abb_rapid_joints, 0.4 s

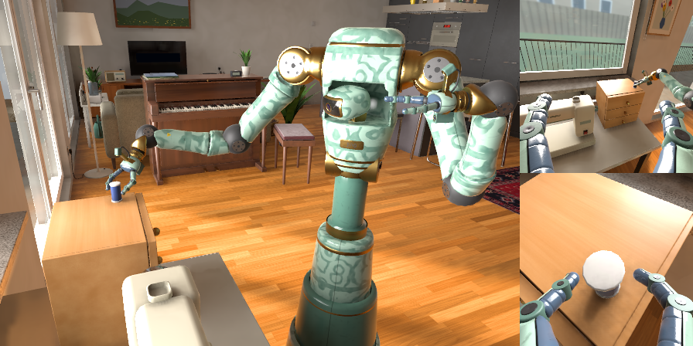R joints 6 33 52 70 -126 68 -144, 330 -555 1047, 76 -7 -65, -9 -100 0, 44, tips 0 -28 96, 0 27 97. L joints 16 19 18 138 -86 82 -110, 309 105 1325, 38 -92 -7, -92 -38 3, 83, tips 0 50 96, 0 -49 97. Torso joints 590. Camera 1025 132 1447, -86 -35 -36, -38 92 2
T_ROB_R: MoveAbsJ [6.2,32.8,52.2,70.1,-125.9,68.1,-144.2], vmax, fine, tool0;
T_ROB_R: g_MoveTo 43.7;
T_ROB_R: Set_thumb [0.0,-27.6,96.2];
T_ROB_R: Set_index [0.0,27.0,96.7];
T_ROB_L: MoveAbsJ [16.2,19.2,18.0,137.9,-86.4,82.2,-109.5], vmax, fine, tool0;
T_ROB_L: g_MoveTo 83.2;
T_ROB_L: Set_thumb [0.0,49.7,96.4];
T_ROB_L: Set_index [0.0,-49.4,96.7];
Set_torso [590.1];

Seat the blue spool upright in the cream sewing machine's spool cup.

T_ROB_R: MoveAbsJ [6.1,32.7,52.2,70.1,-125.9,68.1,-144.2], vmax, fine, tool0;
T_ROB_R: g_MoveTo 25.5;
T_ROB_R: Set_thumb [0.0,-15.6,96.2];
T_ROB_R: Set_index [0.0,15.0,96.7];
